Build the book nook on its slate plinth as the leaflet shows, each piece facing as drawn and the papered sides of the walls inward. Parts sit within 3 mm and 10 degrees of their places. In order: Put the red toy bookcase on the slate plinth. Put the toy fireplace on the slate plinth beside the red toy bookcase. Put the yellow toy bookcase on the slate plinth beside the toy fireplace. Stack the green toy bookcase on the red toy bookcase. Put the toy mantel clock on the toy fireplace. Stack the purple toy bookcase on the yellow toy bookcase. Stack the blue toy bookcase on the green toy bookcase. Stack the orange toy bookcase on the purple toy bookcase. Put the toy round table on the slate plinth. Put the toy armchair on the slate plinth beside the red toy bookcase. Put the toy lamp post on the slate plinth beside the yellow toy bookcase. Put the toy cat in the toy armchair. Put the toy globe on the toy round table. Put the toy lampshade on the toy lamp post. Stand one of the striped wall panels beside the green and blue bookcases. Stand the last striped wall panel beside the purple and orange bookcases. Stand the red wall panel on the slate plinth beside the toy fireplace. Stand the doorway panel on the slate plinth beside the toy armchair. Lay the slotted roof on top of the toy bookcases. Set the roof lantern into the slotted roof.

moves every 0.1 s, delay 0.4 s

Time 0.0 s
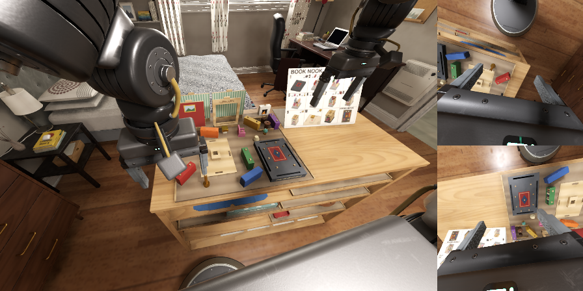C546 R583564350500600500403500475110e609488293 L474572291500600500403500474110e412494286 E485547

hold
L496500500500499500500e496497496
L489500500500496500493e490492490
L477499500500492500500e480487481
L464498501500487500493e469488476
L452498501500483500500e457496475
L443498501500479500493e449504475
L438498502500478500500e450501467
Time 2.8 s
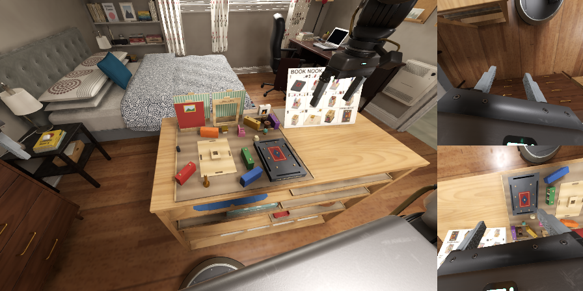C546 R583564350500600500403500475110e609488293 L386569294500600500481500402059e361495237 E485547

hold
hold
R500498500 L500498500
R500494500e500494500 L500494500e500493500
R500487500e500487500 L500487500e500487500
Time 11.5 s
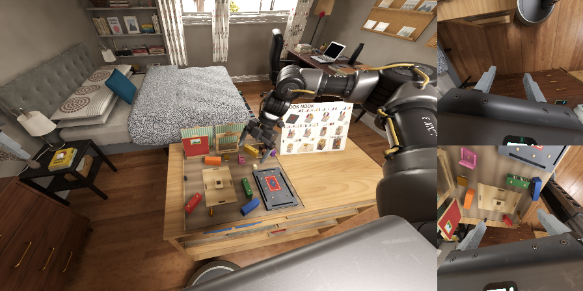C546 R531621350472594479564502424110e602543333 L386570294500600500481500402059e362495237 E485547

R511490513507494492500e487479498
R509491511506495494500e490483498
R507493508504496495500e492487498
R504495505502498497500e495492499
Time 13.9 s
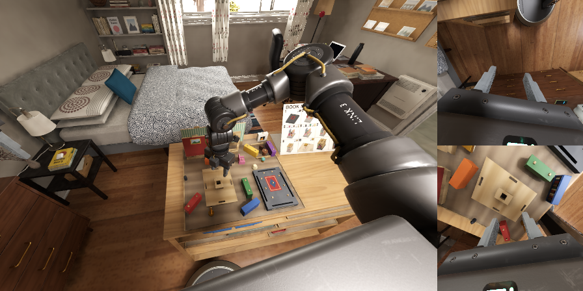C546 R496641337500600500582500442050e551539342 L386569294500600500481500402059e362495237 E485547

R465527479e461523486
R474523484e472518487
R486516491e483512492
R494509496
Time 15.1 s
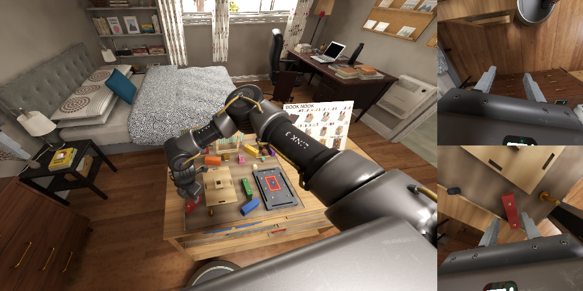C546 R468662320500600500582500442047e517560334 L386569294500600500481500402059e362495237 E485547

R502510498
R501514498
R501517498
R500519499
R500520500
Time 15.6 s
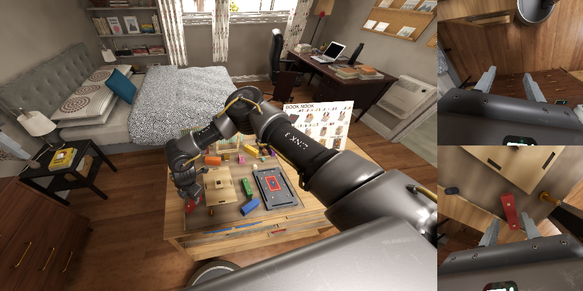C546 R468665319500600500582500442047e517561334 L386569294500600500481500402059e362495237 E485547

R500516500
R501510500
hold
R500501500
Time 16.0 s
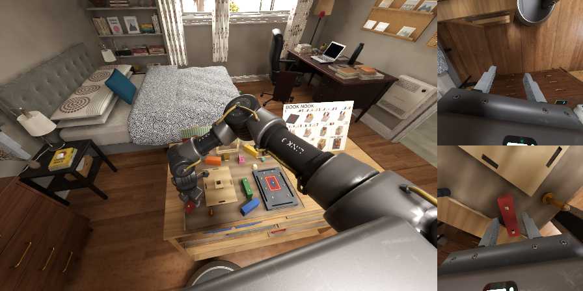C546 R468671319500600500582500442047e516566334 L386569294500600500481500402059e362495237 E485547

R500500500
R500500500500500500460
R500500500500500500460
R500500500500500500460
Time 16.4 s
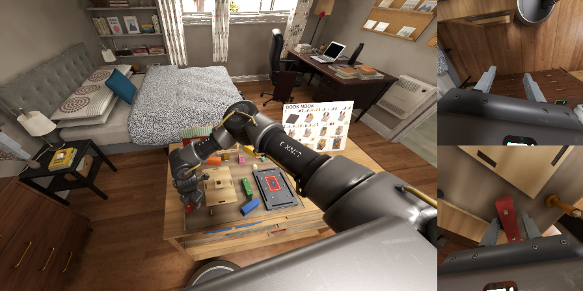C546 R468675319500600500582500442047e516570333 L386569294500600500481500402059e362495237 E485547

R500500500500500500461
hold
hold
hold
hold
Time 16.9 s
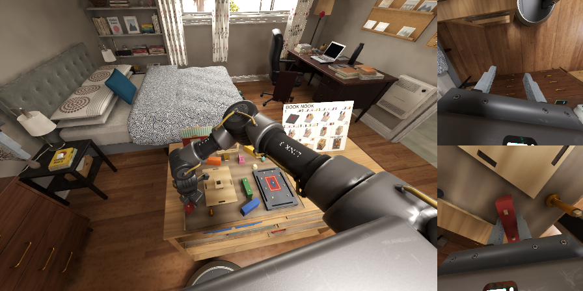C546 R468675319500600500582500442025e516570333 L386569294500600500481500402059e362495237 E485547

R501498500
R503494501500502500500
R510487503500508500500
R519481506500514500500
R531474509500523500500e532482516 L501500500
R540470511500531500500e542480518
R547468513500537500500e551478518
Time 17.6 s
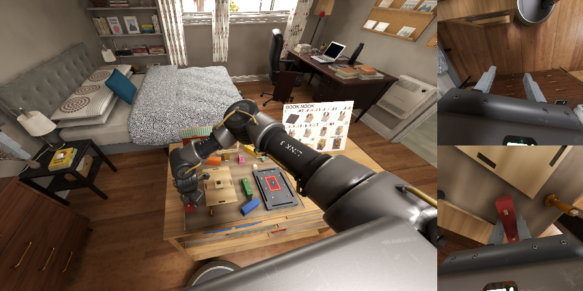C546 R469674319500600500581500441025e517569333 L386570294500600500481500402059e362495237 E485547

R550468514499539500500
R550468515499540499500
R550468515499540499500
R551474515500540499500
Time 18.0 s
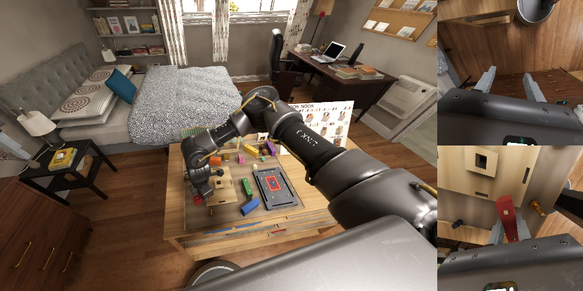C546 R485661323499600501549501413025e534560341 L386569294500600500481500402059e362495237 E485547

R552482515500540500500e557485500
R551495515500540500500
R550505515499540500500
R550514515499540500500
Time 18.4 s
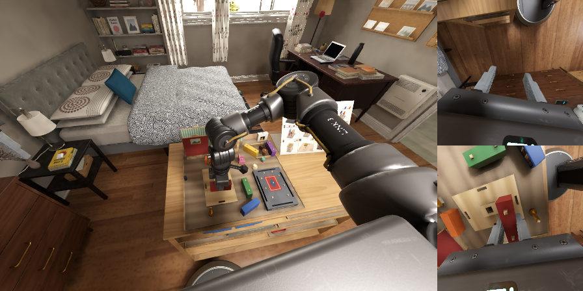C546 R502650329500600500503500400025e551554344 L386569294500600500481500402059e362495237 E485547

R551518515500540500500
R551520514500540499500
R549519514500539500500e545511484
R545520513500536500500e539510484
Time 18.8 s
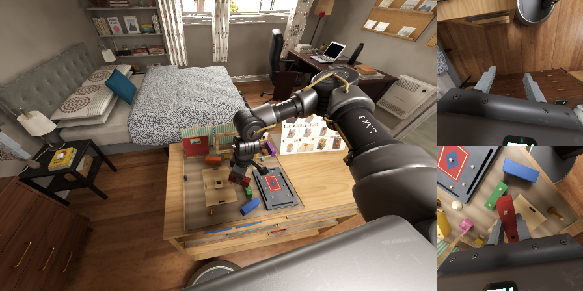C546 R523648335500600500449500414025e574552343 L386569294500600500481500402059e362495237 E485547

R540520512501531500500
R529519509501523499500
R519516506501515500500
R508511503500507500500
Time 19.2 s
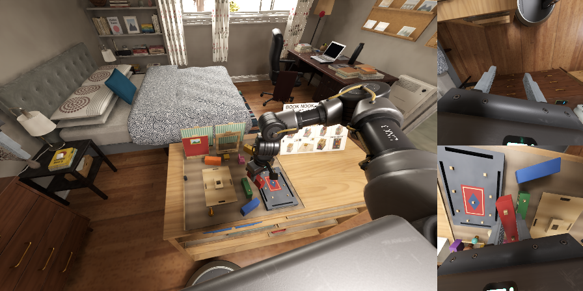C546 R545658341500600499408500460025e598559335 L386570294500600500481500402059e362495237 E485547

R503507501
hold
hold
R500500500
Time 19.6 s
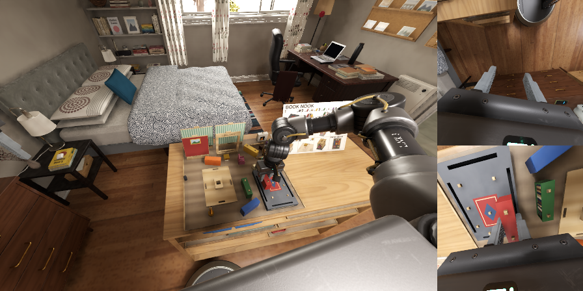C546 R554664343500600500402500482025e603563332 L386570294500600500481500402059e362495237 E485547

R500500500
hold
hold
hold
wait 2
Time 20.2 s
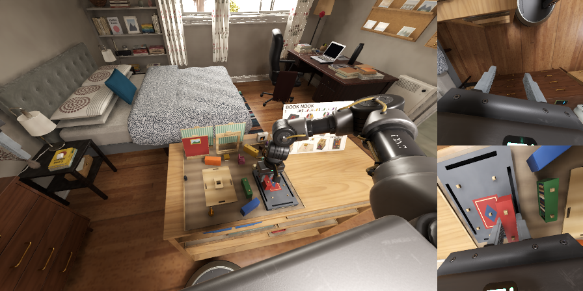C546 R554666344500600500401500483025e604564332 L386570294500600500481500402059e362495237 E485547

hold
R500501499500501500500
R500503499
R500504498
R500505498
R500506498
R501506499
R500505500
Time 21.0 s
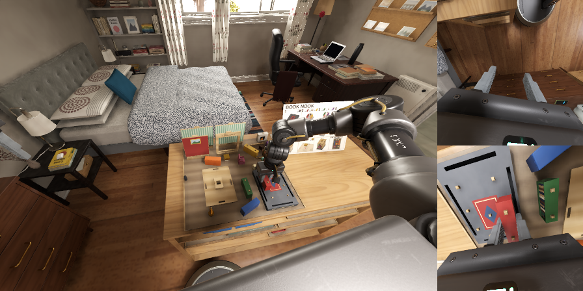C546 R554666343500600500401500484025e604564332 L386570294500600500481500402059e362495237 E485547

R500505500
hold
hold
hold
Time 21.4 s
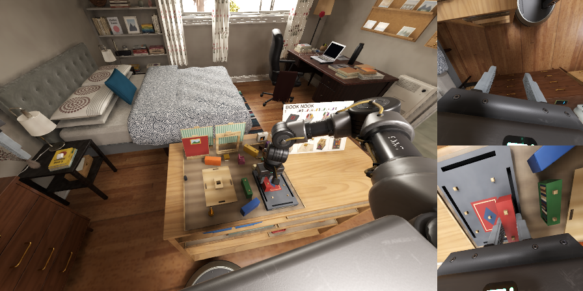C546 R554669343500600500401500484025e604566332 L386570294500600500481500402059e362495237 E485547

hold
R500501500500500500515
R500500500
hold
hold
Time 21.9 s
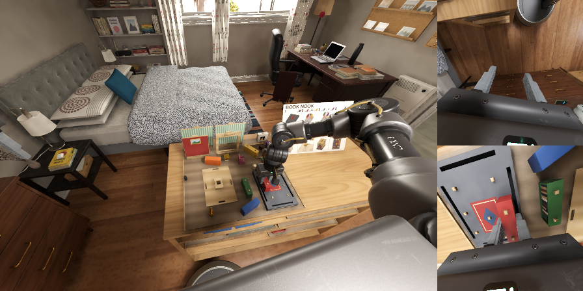C546 R554669343500600500401500484025e604566332 L386570294500600500481500402059e362495237 E485547

R500496499
R500491499
R500482500
R500474503500500500506
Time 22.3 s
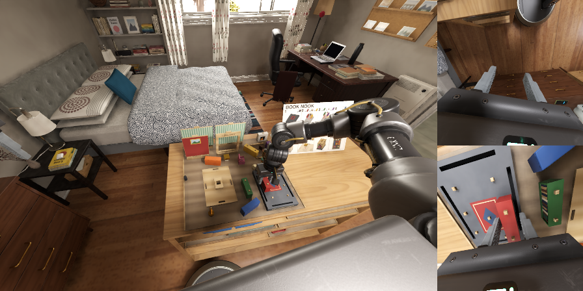C546 R554669343500600500401500484040e603566332 L386570294500600500481500402059e362495237 E485547

R501469510502500501500e504478499
R503470520504500501518
R506477534506500501500
R508487546507500501517
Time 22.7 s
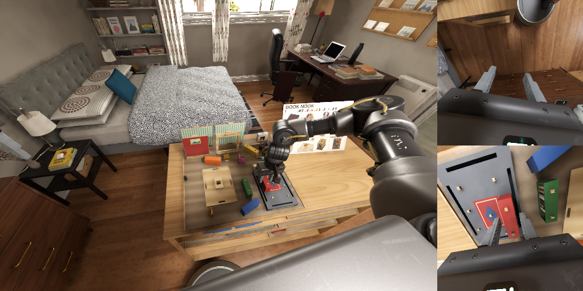C546 R554663343500600500401500484040e605563331 L386570294500600500481500402059e362495237 E485547

R510495557509499501500
R511499563511499502511
R511501565512499502500e497500502
R511500564512499502505
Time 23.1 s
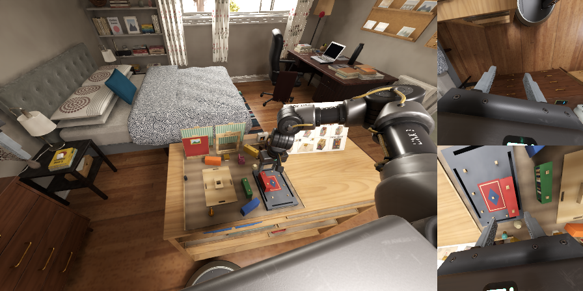C546 R556653356499600508401500484072e607556331 L386570294500600500481500402059e362495237 E485547

R511499564512499502500
R511500563511499502500
R511501565512499502500
R510501565512499502500e480511509
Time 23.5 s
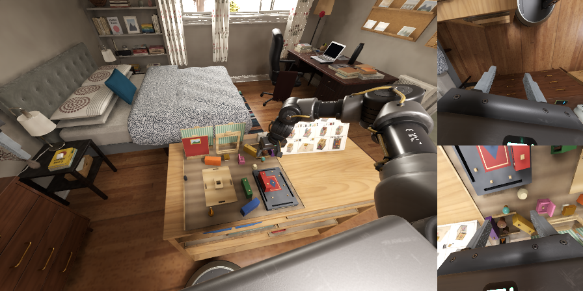C546 R560653378496598520402500482088e606556331 L386569294500600500481500402059e362495237 E485547

R510502563512499502500e476513510
R510502559511499502500e471515512
R508505548509499501500
R505506536507500501500
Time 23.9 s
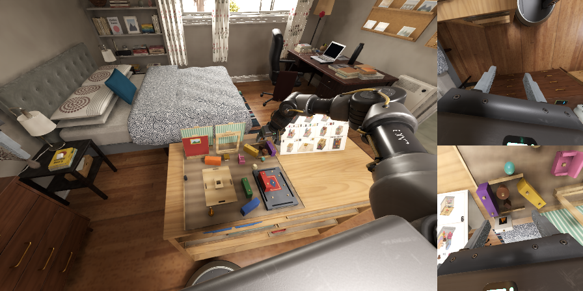C546 R565653404493594534402500481088e601559334 L386569294500600500481500402059e362495237 E485547

R503507521505500501500
R501506510
R500504503
hold
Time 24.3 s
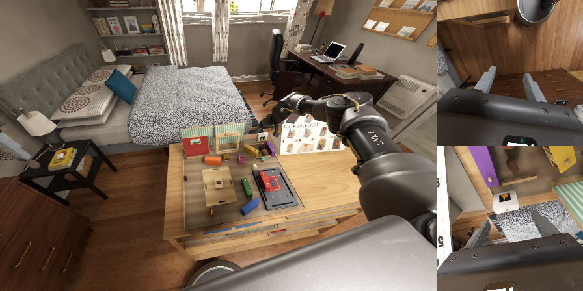C546 R569655425490588546402500480088e590565338 L386570294500600500481500402059e362495237 E485547

hold
R500500500
hold
hold
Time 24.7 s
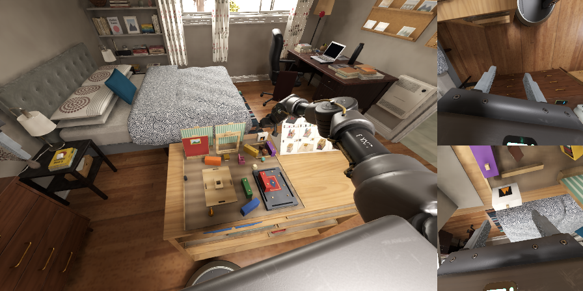C546 R569657429490587549402500480088e585570339 L386570294500600500481500402059e362495237 E485547

hold
R500503499
R500506499
R501513498
R501518498
R501521498
R500519500
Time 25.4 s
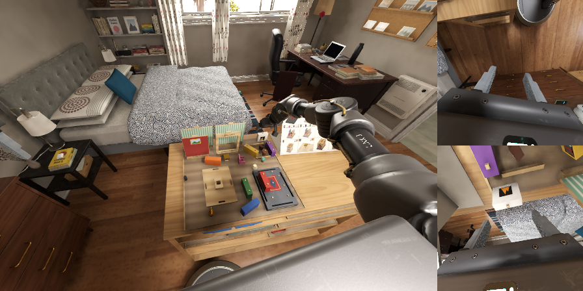C546 R569657429490587549402500480088e585571339 L386570294500600500481500402059e362495237 E485547

R500515500
R500511500
hold
hold
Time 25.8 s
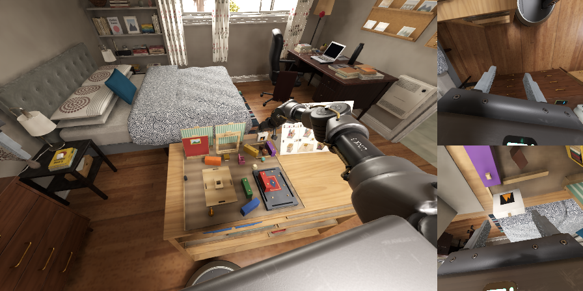C546 R570664429490587549402500480088e581577338 L386570294500600500481500402059e362495237 E485547

hold
R501500499500500500460
R500500500500500500460
R500500500500500500460
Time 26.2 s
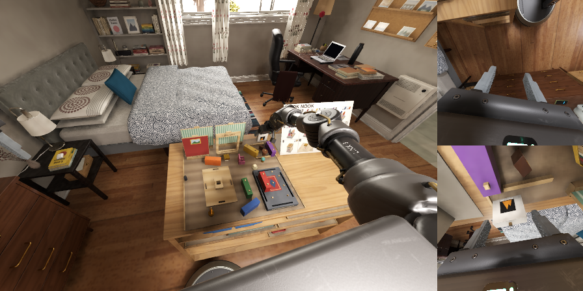C546 R570668429490587549402500480088e579580338 L386570294500600500481500402059e362495237 E485547

R500500500500500500460
R500500499500500500490
R500500499500500500490
R500500500500500500490
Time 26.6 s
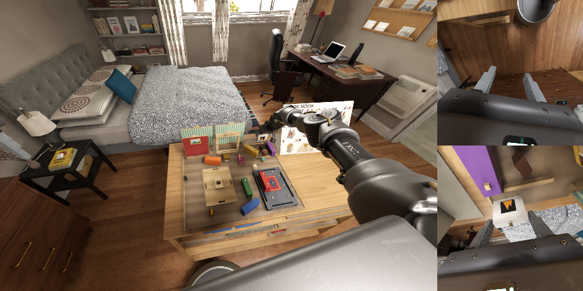C546 R569668429490587549402500480067e580579338 L386570294500600500481500402059e362495237 E485547

hold
hold
hold
hold
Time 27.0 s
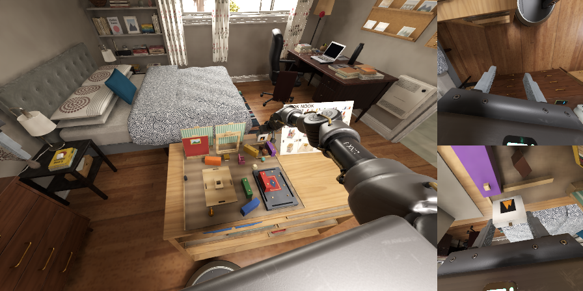C546 R570668429490587549402500480065e580579338 L386570294500600500481500402059e362495237 E485547

hold
R500497500
R500493499
R500484498
R500476495
R499468486
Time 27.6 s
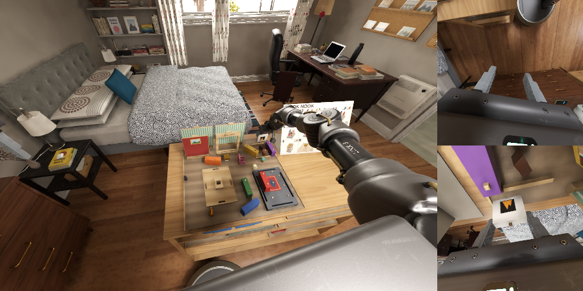C546 R570668429490587549402500480065e580579338 L386570294500600500481500402059e362495237 E485547

R498467474e543466491
R497470460500501500500e548467485
R496476449e548473480
R495481442e545479477
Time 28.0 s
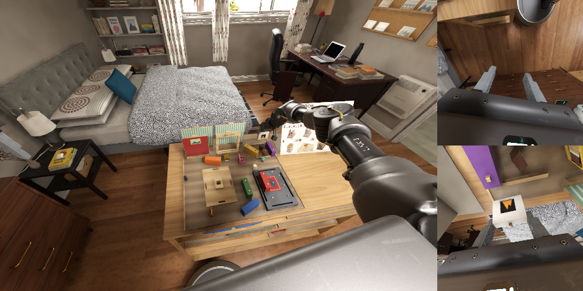C546 R570661427490587549402500480065e585574338 L386570294500600500481500402059e362495236 E485547

R495485439
R495493437499501500500
R494501437
R494509437499501500500e522503483
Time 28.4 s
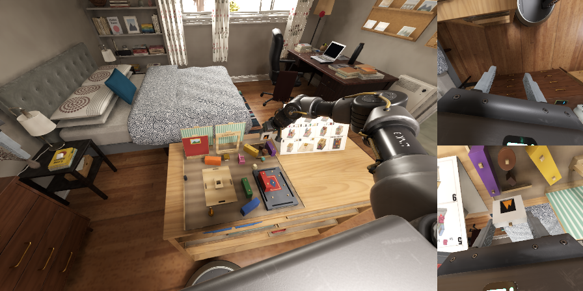C546 R568648408491586550402501481065e608560330 L386569294500600500481500402059e362495237 E485547

R495515438e518506485
R495519444499501501500e511507489
R496520450e509510491
R497518463
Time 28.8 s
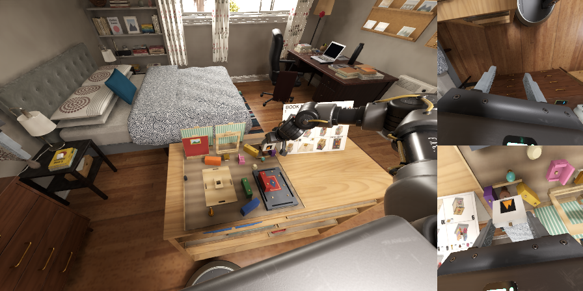C546 R566647386491586550402501482065e618558323 L386570294500600500481500402059e362495237 E485547

R498516476
R499512489
R499509496500500500500
hold
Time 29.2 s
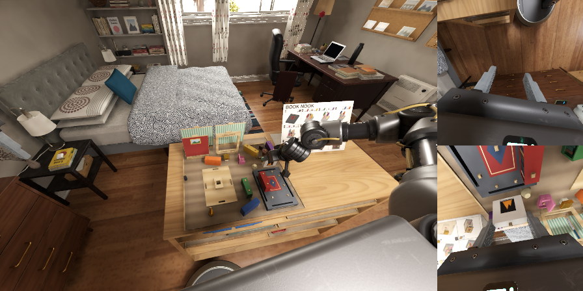C546 R564654364491586549401500483065e623561318 L386569294500600500481500402059e362495237 E485547

hold
hold
hold
hold
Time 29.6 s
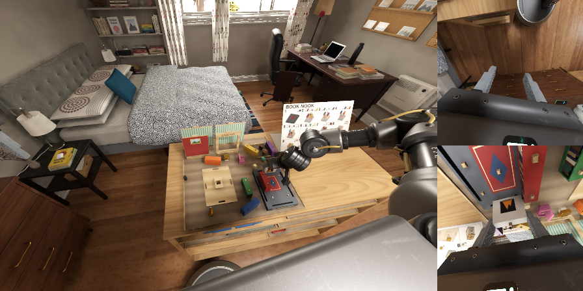C546 R563658360492587549401500483065e624564317 L386569294500600500481500402059e362495237 E485547

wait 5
R500501500
R501503501
R501504501
R501505501
R500505500
R500505500
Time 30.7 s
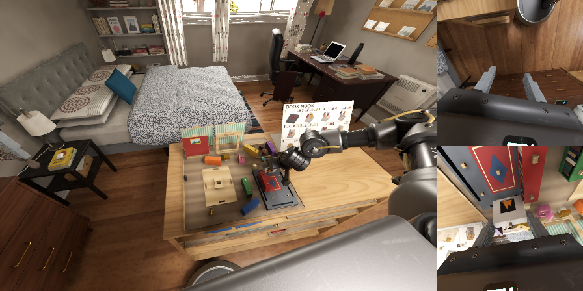C546 R563658360491587549401500483065e624564317 L386569294500600500481500402059e362495237 E485547

R500506500
R500505500500501500500
hold
R500502500
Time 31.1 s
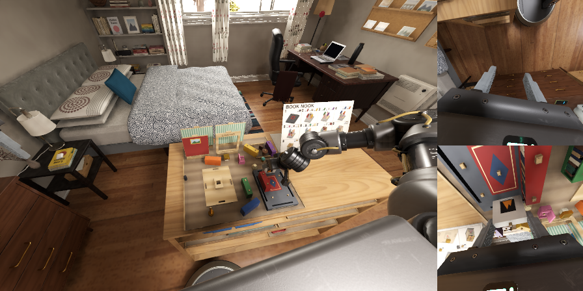C546 R563660361492587549401500483065e624565317 L386569294500600500481500402059e362495237 E485547

hold
hold
hold
R500501500500500500515
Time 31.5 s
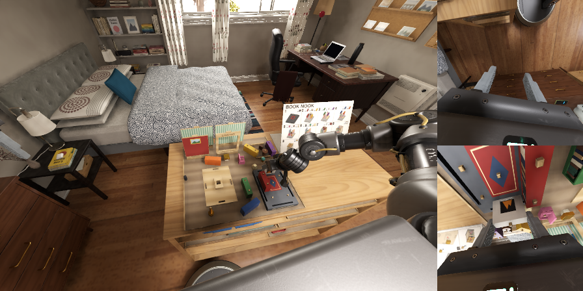C546 R563661361492586550401500484065e623566317 L386569294500600500481500402059e362495237 E485547

hold
R500500500
hold
R500496500
R500492500
R499485502499499500500
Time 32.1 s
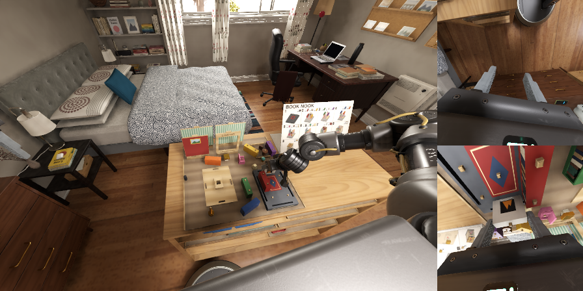C546 R563662360492587550401500484080e623566317 L386569294500600500481500402059e362495237 E485547

R498480505498497500490
R494480513495494499500
R490485523492489498479
R485494535488484496500e472485524
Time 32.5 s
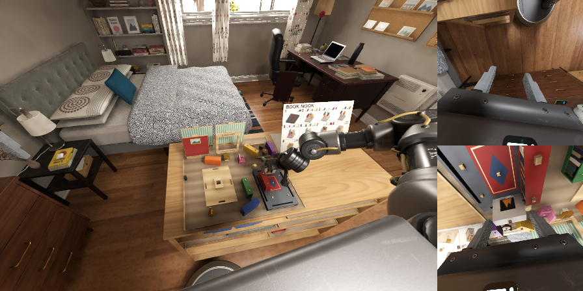C546 R563659360492587549401500484080e623566317 L386569294500600500481500402059e362495237 E485547

R483503542485480494492e458488532
R480507547483478492500e444491538
R479509548483477491500e430497540
R480510545485478490500e420501537
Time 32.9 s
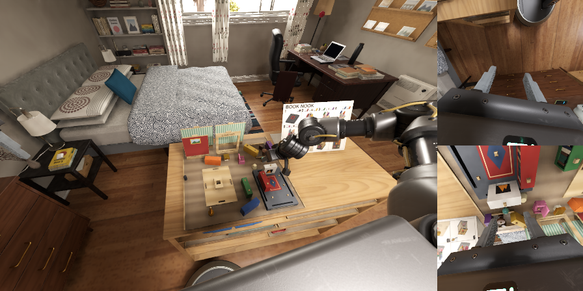C546 R561653367488590541404500473057e622561320 L386569294500600500481500402059e362495237 E485547

R482509541488481490500e414504530
R485509534491484491500e417512521
R489510528493487493500e422523512
R493510518496492495500e442525504
